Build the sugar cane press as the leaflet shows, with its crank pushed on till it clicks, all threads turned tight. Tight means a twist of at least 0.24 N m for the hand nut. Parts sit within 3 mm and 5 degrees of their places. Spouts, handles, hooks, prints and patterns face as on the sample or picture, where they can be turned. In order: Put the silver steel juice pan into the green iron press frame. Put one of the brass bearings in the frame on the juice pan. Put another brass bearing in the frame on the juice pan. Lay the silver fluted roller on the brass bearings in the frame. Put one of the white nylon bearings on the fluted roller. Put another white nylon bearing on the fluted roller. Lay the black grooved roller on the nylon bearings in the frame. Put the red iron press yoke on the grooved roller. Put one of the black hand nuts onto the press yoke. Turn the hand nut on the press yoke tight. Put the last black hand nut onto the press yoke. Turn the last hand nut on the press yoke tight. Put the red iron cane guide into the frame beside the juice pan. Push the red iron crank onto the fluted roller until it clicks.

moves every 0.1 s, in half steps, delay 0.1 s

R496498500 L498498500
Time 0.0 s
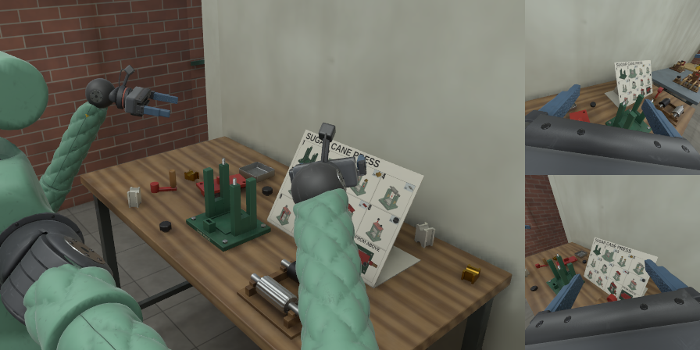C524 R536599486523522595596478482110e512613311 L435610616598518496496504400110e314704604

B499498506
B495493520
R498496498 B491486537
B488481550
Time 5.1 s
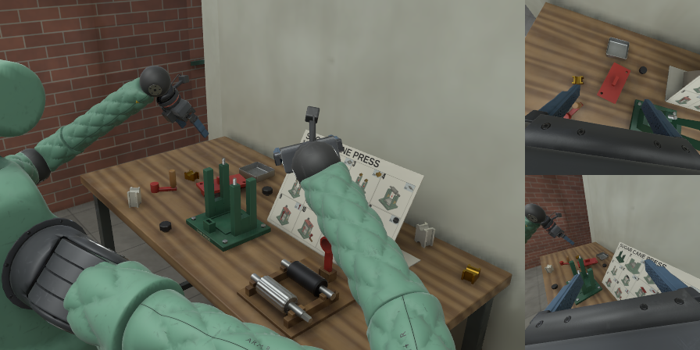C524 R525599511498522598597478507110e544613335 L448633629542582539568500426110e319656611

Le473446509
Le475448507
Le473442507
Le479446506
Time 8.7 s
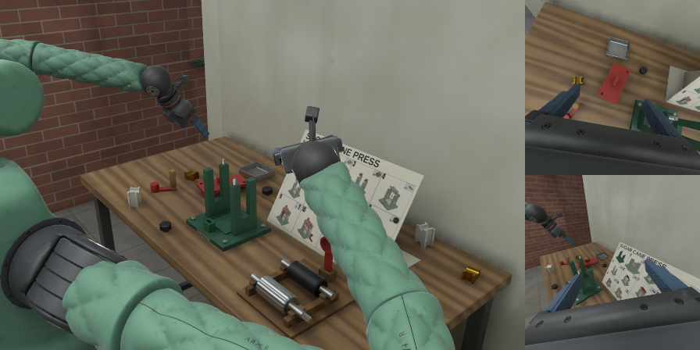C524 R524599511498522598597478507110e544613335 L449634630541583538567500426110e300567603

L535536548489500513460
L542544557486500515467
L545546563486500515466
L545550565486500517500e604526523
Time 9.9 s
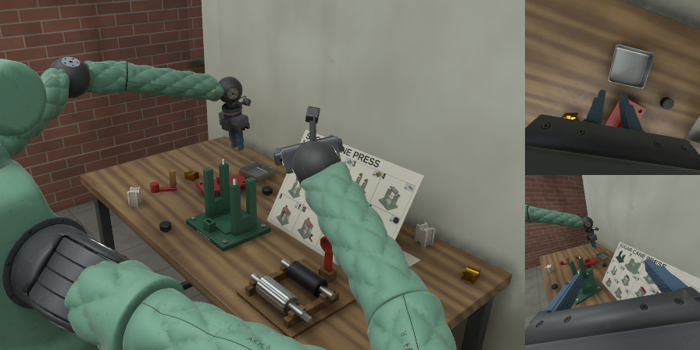C524 R525600511498522598597478507110e544613335 L481666670509599508567500426026e360585611

L533550546491500513500
L521544532493500507500
L508538517498498504500
L501526510
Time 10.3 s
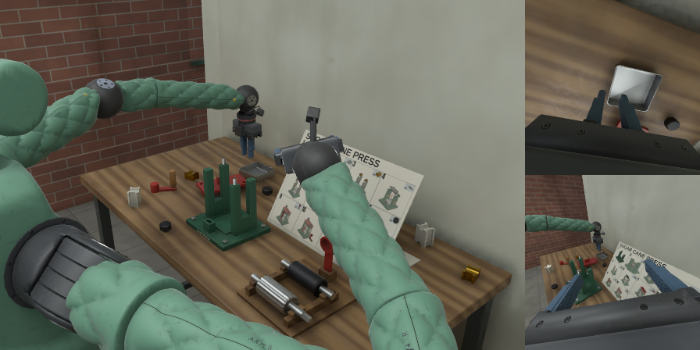C524 R525600511498522598597478507110e544612335 L488677679501600500567499426026e383600607

L500516502
hold
hold
hold
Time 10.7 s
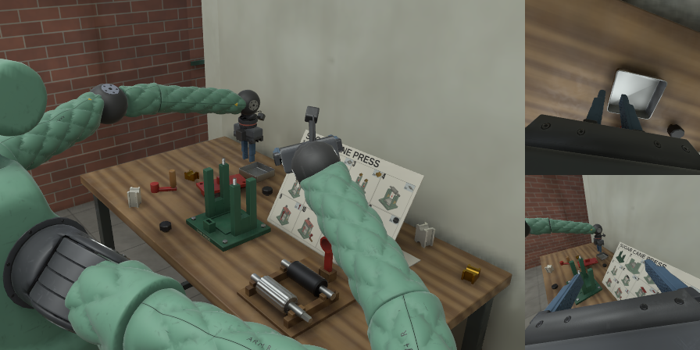C524 R524599511498522598597478507110e544612335 L489680680500600500567500426026e386604606

L496498500
hold
L494504499
L494512499
L494520499
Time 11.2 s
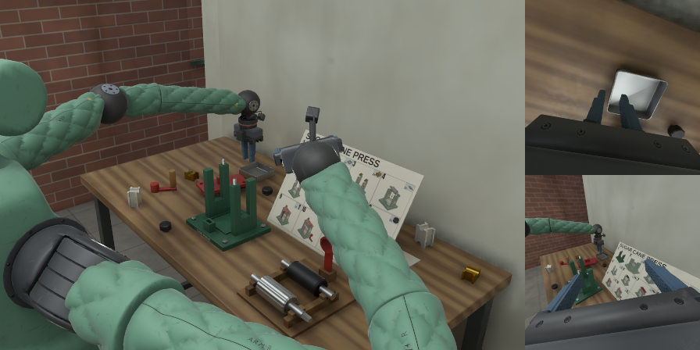C524 R525599511498522598597478507110e544613335 L489681680500600500567500426026e386604606

L494526499
L494526499
L496522500
L496516500
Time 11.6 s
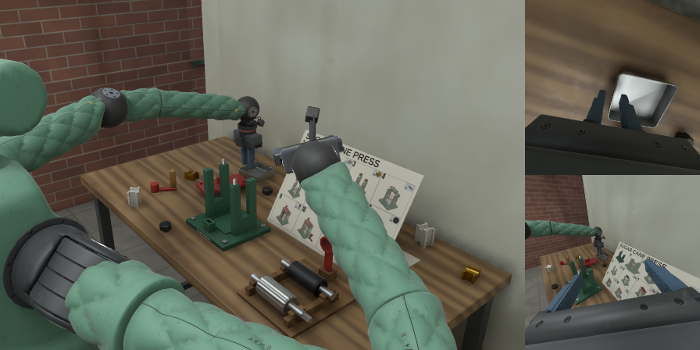C524 R525599511498522598597478507110e544613335 L488687680500600500567500426026e386607607

L496510498
hold
hold
L496496500500502500474
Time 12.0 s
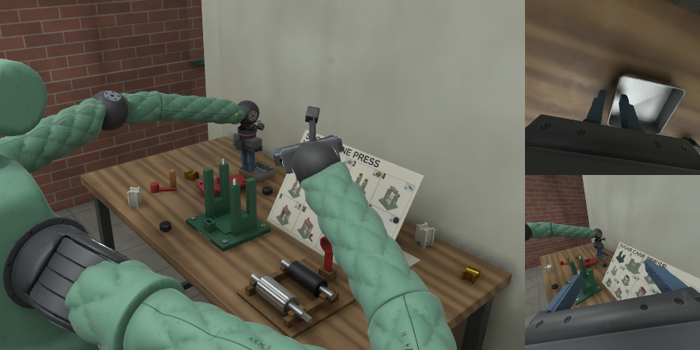C524 R525599511498522598597478507110e544613335 L488690680500600500567500426026e386609607

hold
hold
hold
hold
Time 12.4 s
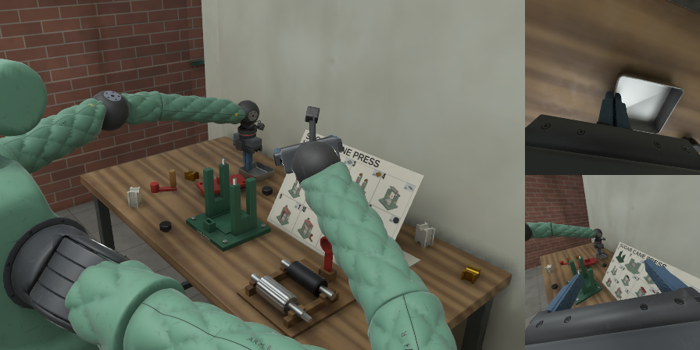C524 R525599511498522598597478507110e544613335 L488690680500600500567500426002e386609607

L496490498
L496482498
L496470498
L496464498
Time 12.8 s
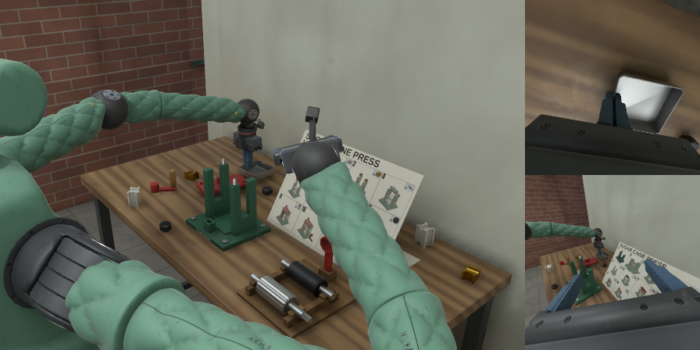C524 R525599511498522598597478507110e544613335 L488688680500600501567501426002e386608607

L498468498
L498476498
hold
hold
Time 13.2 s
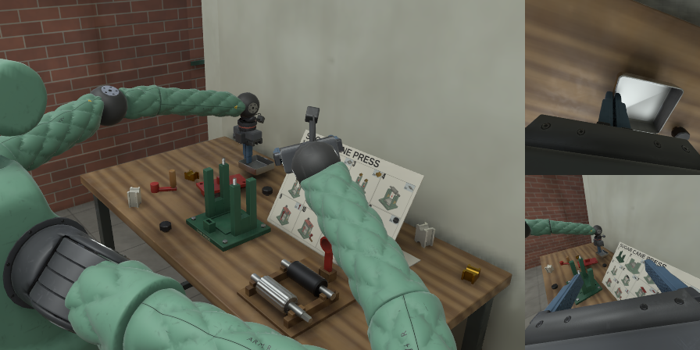C524 R525599511498522598597478507110e544612335 L488683680500600501567501426002e385605607

hold
L497486492498504500500
L496476479498510500500
L496460465500518498500
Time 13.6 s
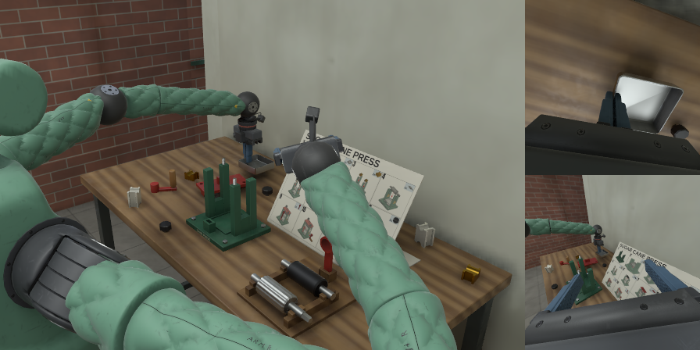C524 R525599511498522598597478507110e544613335 L488681679500600500565500424002e385604607

L497450453500526498500e490470501
L498436445500532500500
L499432437498536500500
L499432437498538500500
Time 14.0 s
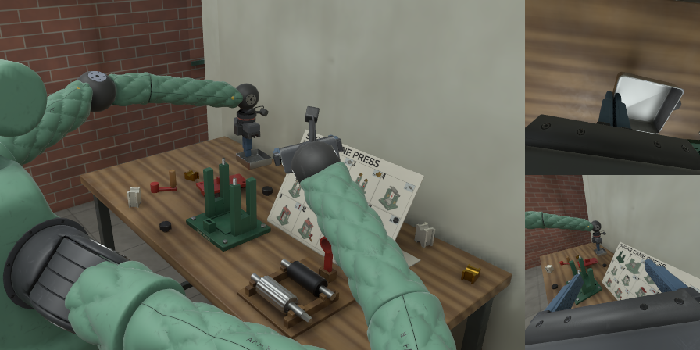C524 R525599511498522598597478507110e544613335 L488670668500600501547501412002e378595608

L498434439498538500500
L499430436498538500500
L497432437498536500500
L497434437498536500500
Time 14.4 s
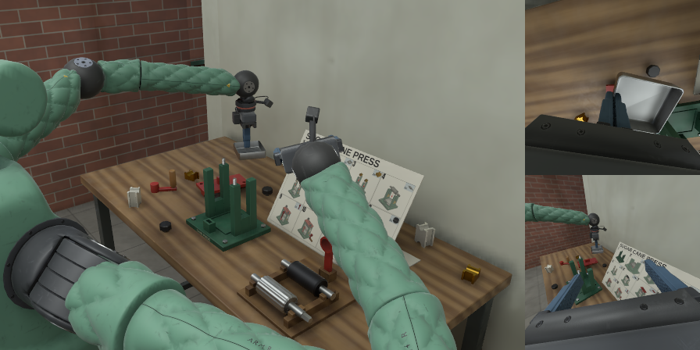C524 R525599511498522598597478507110e544613335 L488656655500600500520500402002e370585608

L497438435498536500500e497474494
L499442434500538500500e499472492
L500446430500538500500
L498454429498536500500
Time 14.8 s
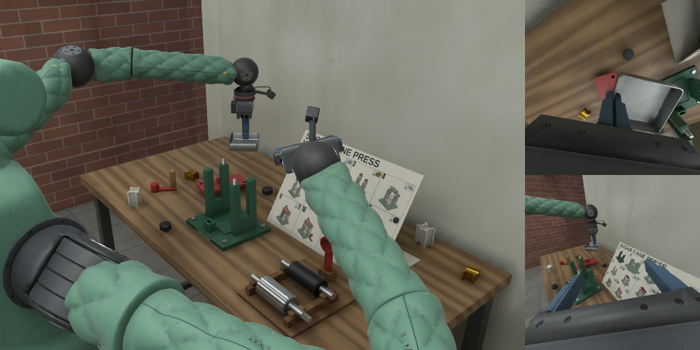C524 R525599511498522598597478507110e544613335 L488643640500600500491500400002e365577607

L498460427498536500500
L498470423498536500500
L499476419498536500500
L497482415498536500500e507492495
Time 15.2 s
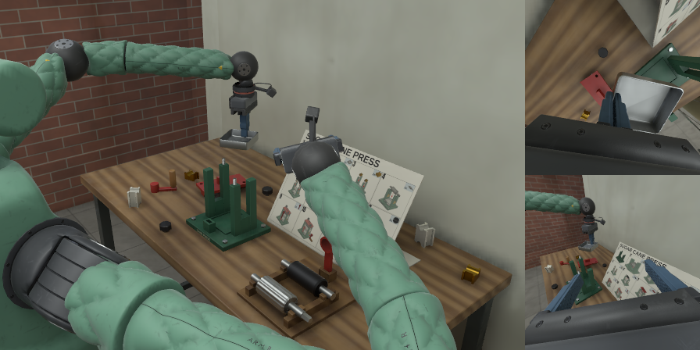C524 R525599511498522598597478507110e544613335 L488636623500600500464500407002e362572607

L497486415498536500500
L498492411500538500500
L499498413500536500500
L499504415498534500500
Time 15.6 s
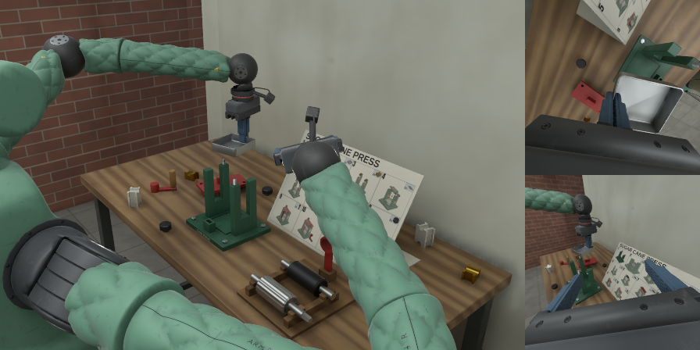C524 R525599511498522598597478507110e545614335 L487634604500600500439500421002e360569606

L498512427498530500500
L498530443498524500500e522512500
L498546460498518500500e524520503
L496562477
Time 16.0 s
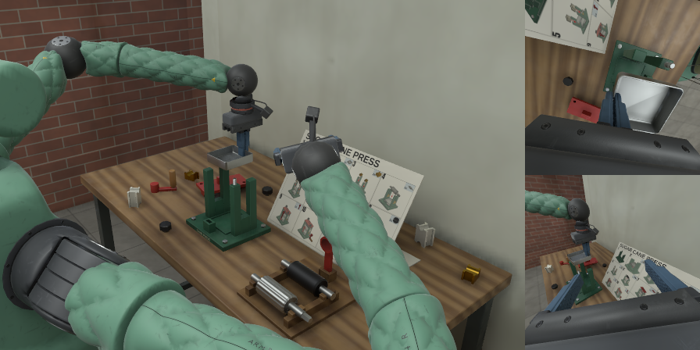C524 R525599511498522598597478507110e545614336 L488640590500600499424500435002e362570606

L497574490500502500500
L496576498
L498576498
L496576500e525542507
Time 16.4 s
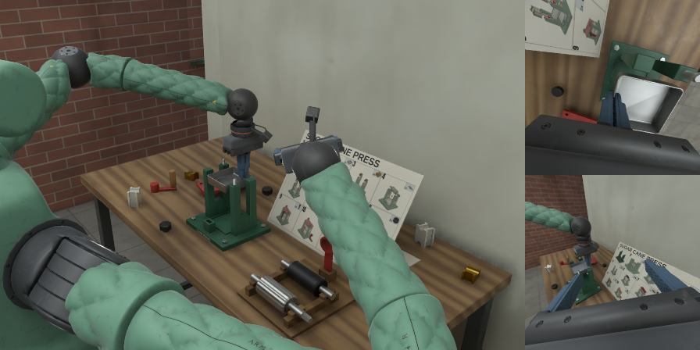C524 R525599511498522598597478507110e545614336 L488657588500600499422500437002e364577608

L496574500e526538505
L496572498
L498566498
L498552500
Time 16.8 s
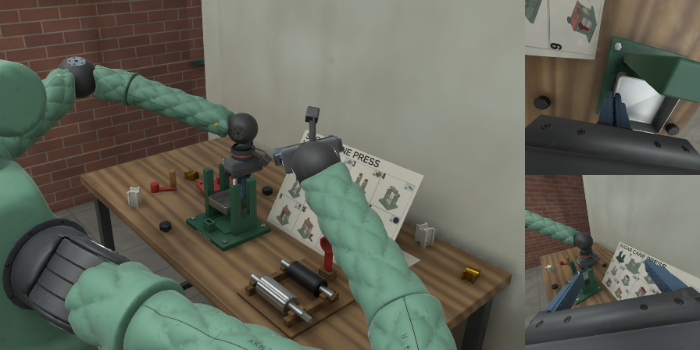C524 R525599511498522598597478507110e545613336 L487674588500600499422500437002e366585610

L498538500
L496524500
L496508500
L498500500
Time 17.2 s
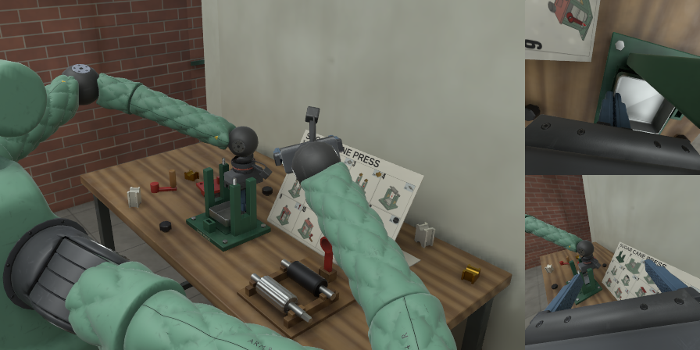C524 R525599511498522598597478507110e545613336 L488682588500600499422500437002e368591610

hold
hold
hold
L496498498
L494500497498502502500
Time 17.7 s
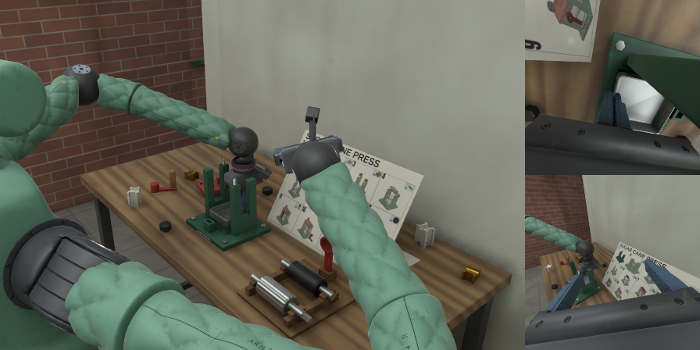C524 R525599511498522598597478507110e545614336 L488682588500600499422500437002e368591610

L492504497
L494506497
L496508498
L498508500
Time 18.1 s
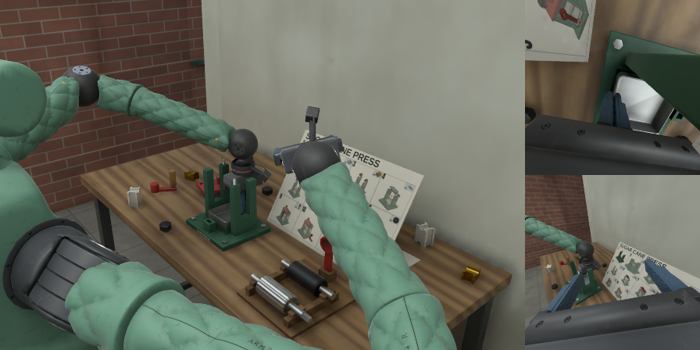C524 R525599511498522598597478507110e545614336 L487684587499600498422499438002e368592611

L498508500
L498508500
L496504500
L498496500
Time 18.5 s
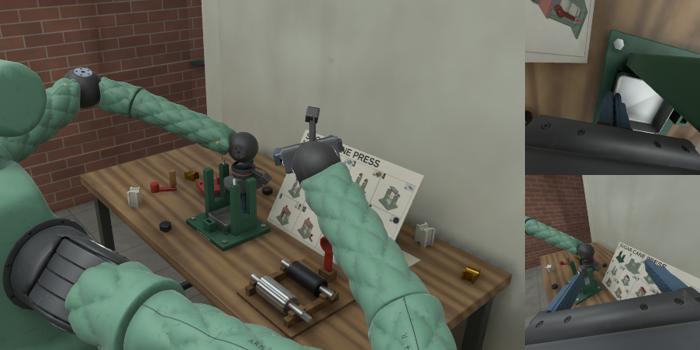C524 R525599511498522598597478507110e545614336 L487686587499600499422499438002e368593611

L496496500
hold
hold
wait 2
L498496500500500500513
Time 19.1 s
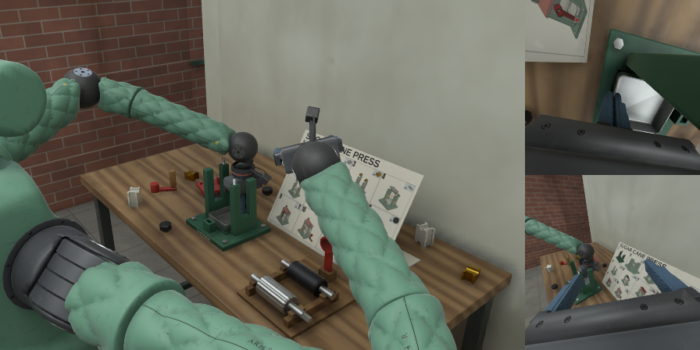C524 R525599511498522598597478507110e545614336 L487686587499600498422499438002e368593611

hold
hold
hold
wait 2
L496488498
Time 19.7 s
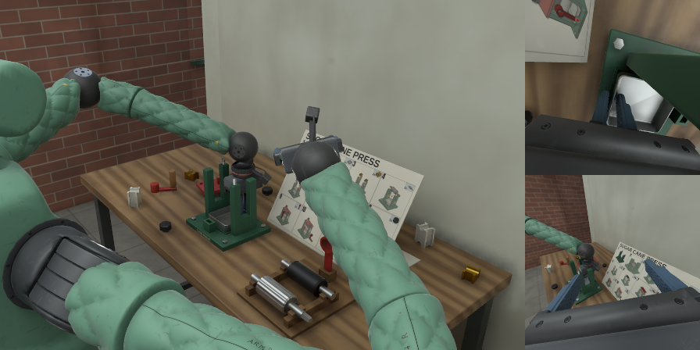C524 R525599511498522598597478507110e545614336 L487686587499600498422498438015e368593611

L496474498
L498454500
L498440500
L498428500
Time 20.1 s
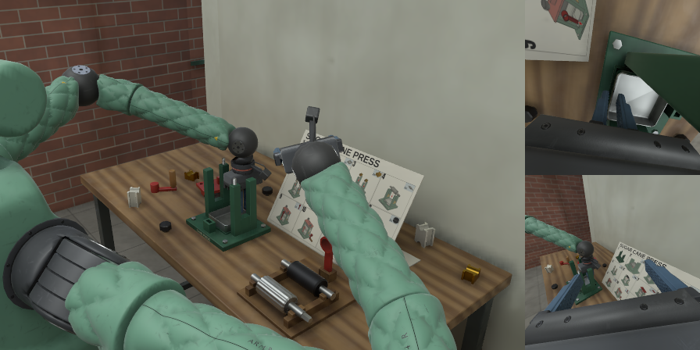C524 R525599511498522598597478507110e545613336 L487681587499600498422499438015e367591611

L498420500e501468492
L496418500e499466492
L498418500e499468492
L496418500e501472492
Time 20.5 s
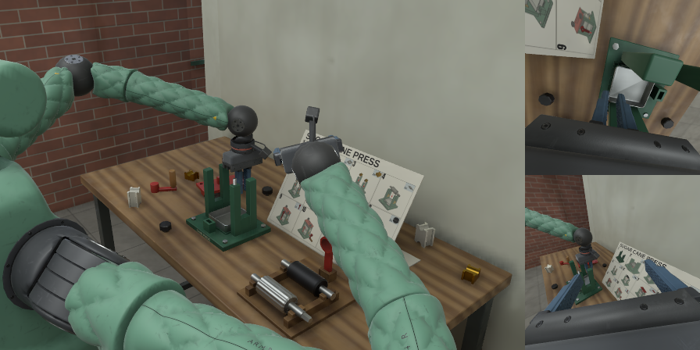C524 R525599511498522598597478507110e545614336 L487664587500600499422499438015e365583609

L496418504e501474492
L489420511496500498500e490478495
L482426522494498495517e478486500
L469436541491494491500e459500508
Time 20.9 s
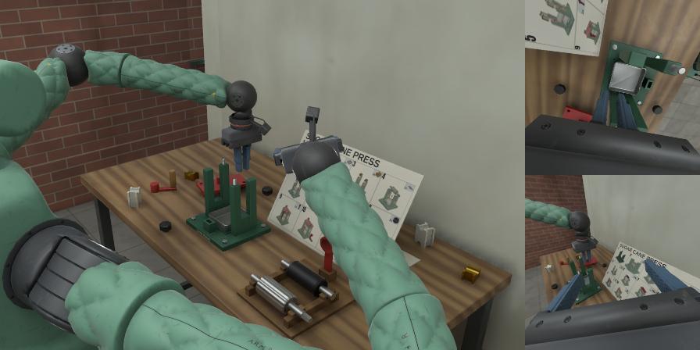C524 R525599511498522598597478507110e545614336 L486647588500600497422499438015e361575608

L460448556487494489537e442516514
L448468569484492484500e432528517
L446486575482492482500
L445504577482492482500
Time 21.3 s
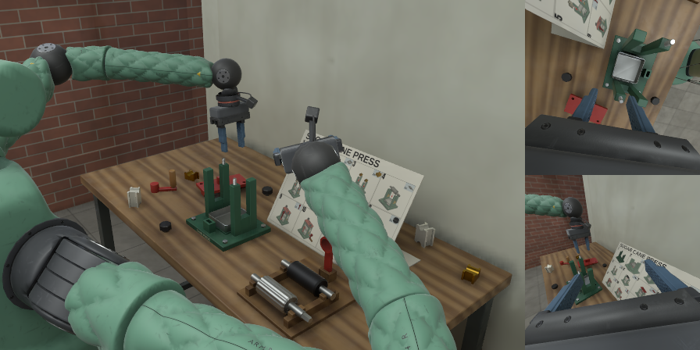C524 R524599511498522598597478507110e545614336 L478636600509599488425499434052e346577611

L445522577484490482500
L448536575484490480500
L448546573484492480500e437562509
L450548571484492480500
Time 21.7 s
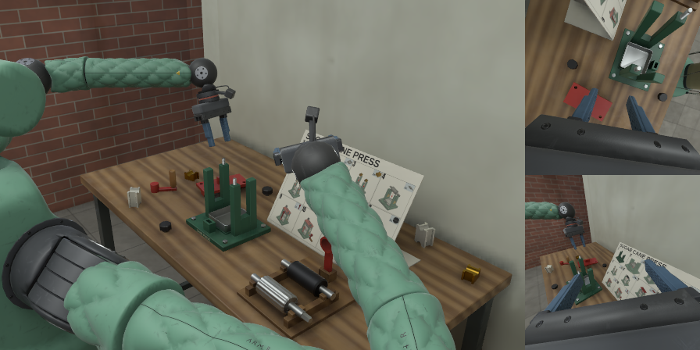C524 R525599511498522598597478507110e544613335 L467640617524594476430500429052e328589614

L452546569486492480500
L450550571486492480500
L450550571486492480500
L450548571484490480500e464556498
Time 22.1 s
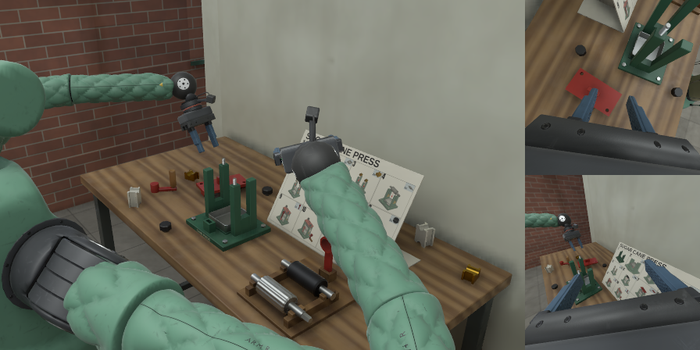C524 R525599511498522598597478507110e544613335 L457652634539586467434501425052e314602615

L448548573484490482500
L450548573484492480500
L450550569486492480500
L455552564488492483500
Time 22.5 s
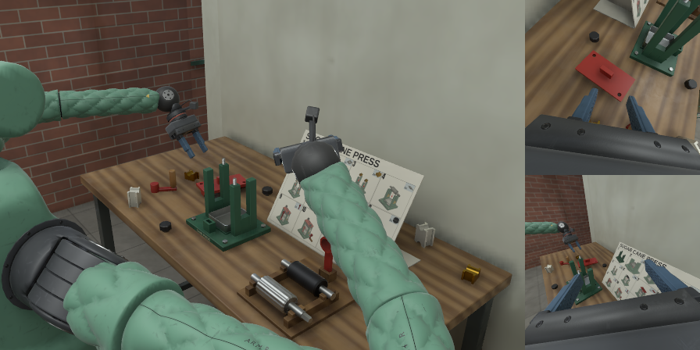C524 R525599511498522598597478507110e544613335 L447663650553575460439501421052e305614614

L464550552490494485500
L474548537491496489500
L484542522494496495500e514528502
L493528509498498498500e518516504
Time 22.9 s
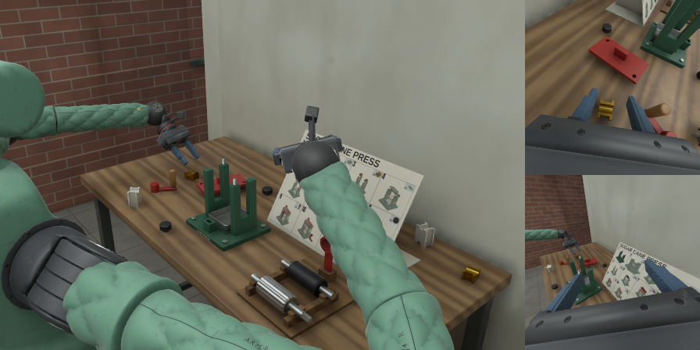C524 R524599511498522598597478507110e544613335 L439675662563565457443500418052e301625613

L498516502e518512504
L498506498e516510504
Le514502503
hold
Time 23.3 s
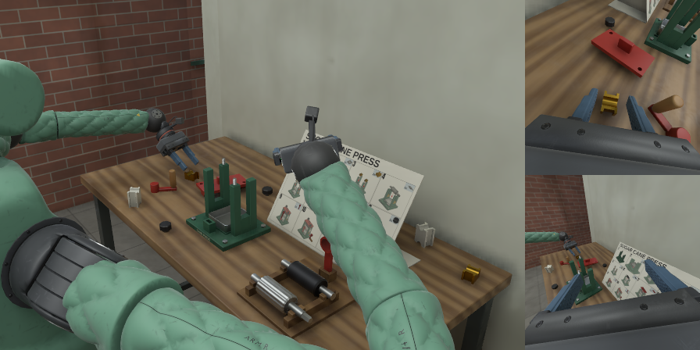C524 R524599511498522598597478507110e544612335 L438680664564564457444500417052e301627613

hold
hold
hold
L500498498
hold
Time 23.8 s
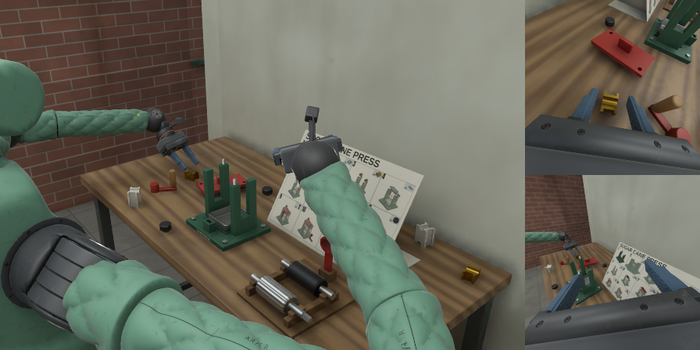C524 R524599511498522598597478507110e544613335 L438680664563564457444500417052e301627613

L500496498
hold
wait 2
L498504498
L498512498
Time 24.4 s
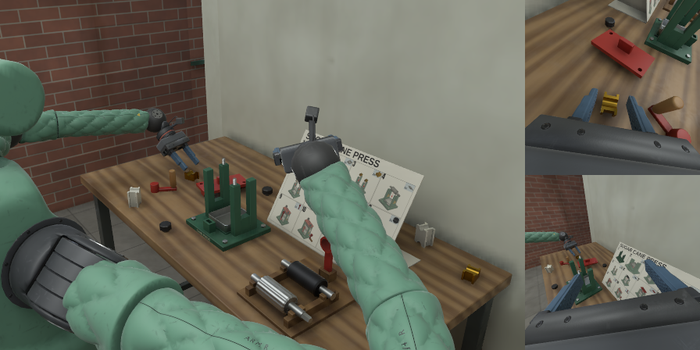C524 R524599511498522598597478507110e544613335 L438680663563564457444500417052e302627613

L498520498
L498526500
L498528500
L498524500
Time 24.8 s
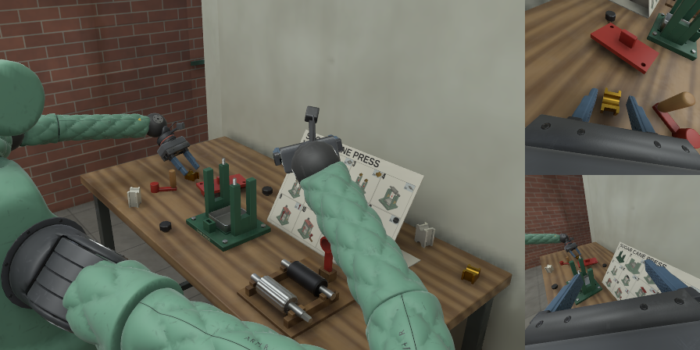C524 R524599511498522598597478507110e544613335 L438685663563564457444500417052e302629613

L496516500502500500500
L496510498
L498504498
hold
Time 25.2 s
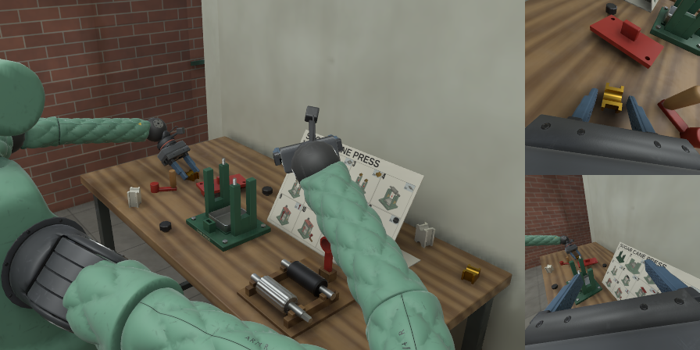C524 R524599511498522598597478507110e544612335 L438689663563564457444500417052e302631613

hold
L498496500500500500460
L498496498500500500460
L498496498500500500460
L498498500500500500460
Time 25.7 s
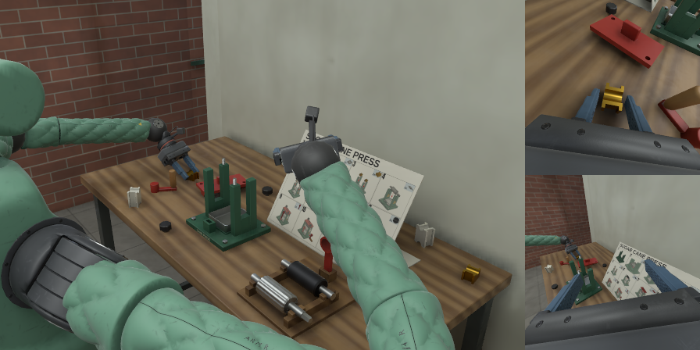C524 R524599511498522598597478507110e544613335 L438689663563564457444500417035e303631613

L498498500500500500470
hold
L498496498
L498490498
L498482498
L498470500
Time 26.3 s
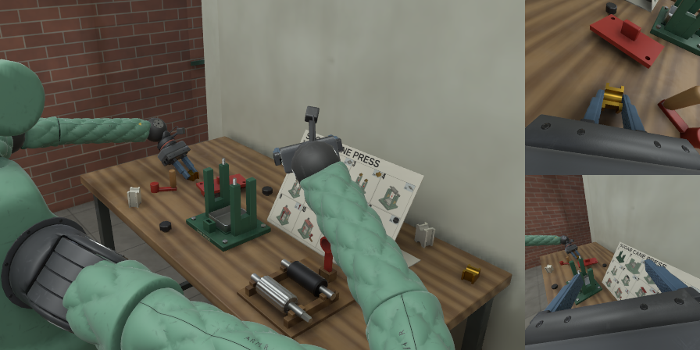C524 R524599511498522598597478507110e544613335 L438689663563565457444500417031e303631613

L498464500
L498468498
L498474498
hold
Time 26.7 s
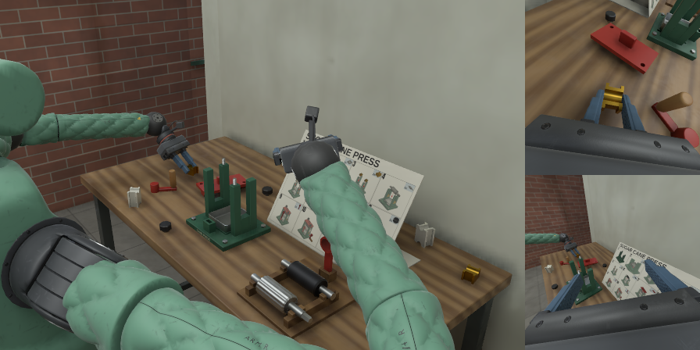C524 R524599511498522598597478507110e544612335 L438683663563565457444500417031e302628613

hold
hold
hold
L503490490500496498500
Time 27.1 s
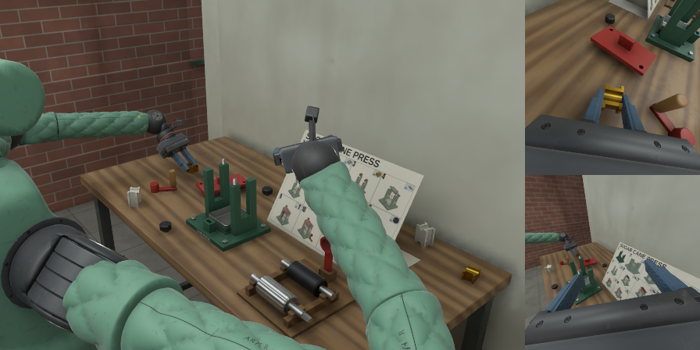C524 R524599511498522598597478507110e544613335 L438682663563565457444500417031e302628613

L508482479500490498500e494492499
L516470464500482500500e482482496
L521462452500474500500e476478495
L524456442500470500500
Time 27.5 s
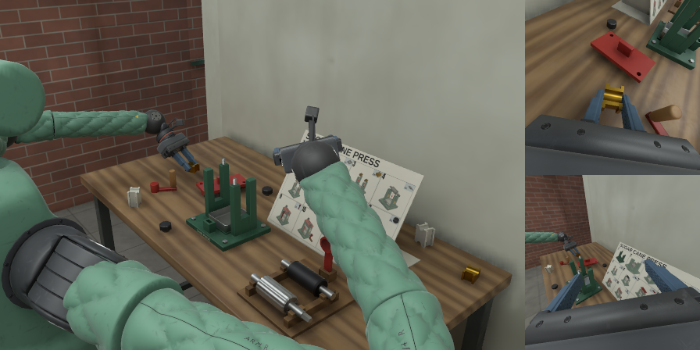C524 R524599511498522598597478507110e544613335 L441679659566564462450500413031e298625612

L527454437498468500500
L529450435500466500500
L529450433500464500500
L529450433500466500500
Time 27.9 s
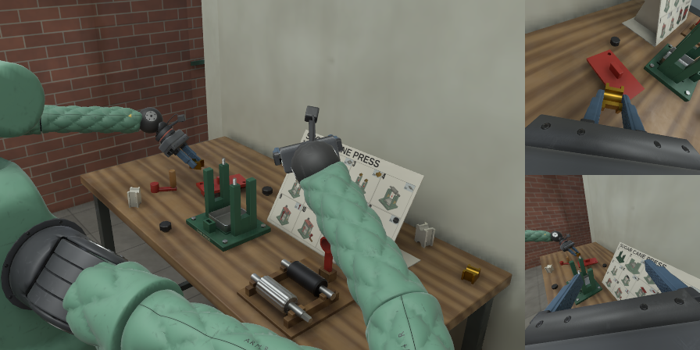C524 R524599511498522598597478507110e544613335 L447669645574565480473500404031e289617610

L529450433500466500500e504434498
L527452437498468500500e512428499
L523456440498470500500e518434500
L522460444500470500500e524454503
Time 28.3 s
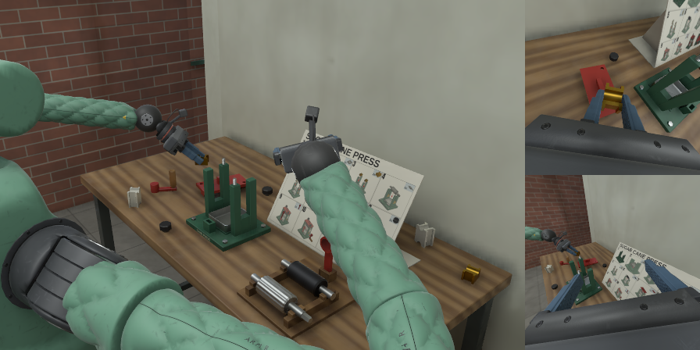C524 R524599511498522598597478507110e544613335 L453659631576564499499500400031e288603609

L522458444500470500500e527486507
L522456442498468500500e531502511
L523452438498466500500e543494513
L525450434500466498500e555484514
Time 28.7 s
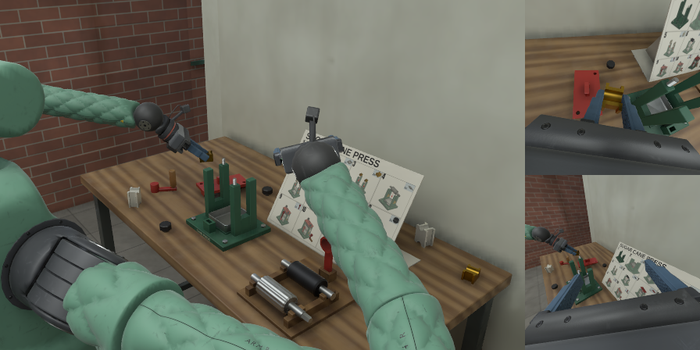C524 R525599511498522598597478507110e544613335 L458651618574565517522500402031e292597609

L525452434500466498500e563480515
L525452432500464500500e575472516
L521458436500466500500e581470513
L518468444500472500500e577474510
